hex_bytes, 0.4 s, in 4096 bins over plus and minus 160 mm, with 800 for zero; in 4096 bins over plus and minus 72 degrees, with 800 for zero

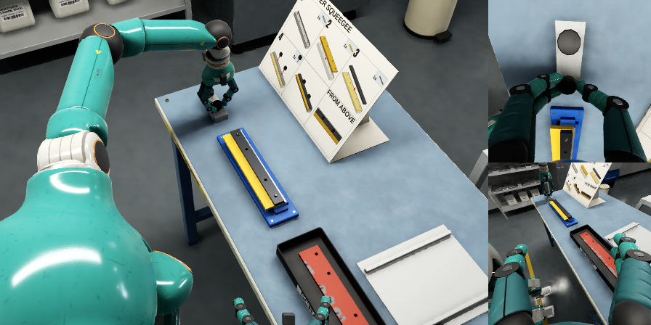R 70 877 401, 5 45 89, 100 -2 -4, 126, tips 0 -75 146, 12 74 147, -12 74 147. L -66 1071 1092, -2 100 0, 91 1 42, 18, tips 0 17 145, 12 -18 147, -12 -18 146. Base. Camera 1120, 0 77 63, 100 -1 0

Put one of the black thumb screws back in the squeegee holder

8008008008008008000008008008008008008008008008008017FF7DA7FF80288EF8D800800800800800800800800800800800800
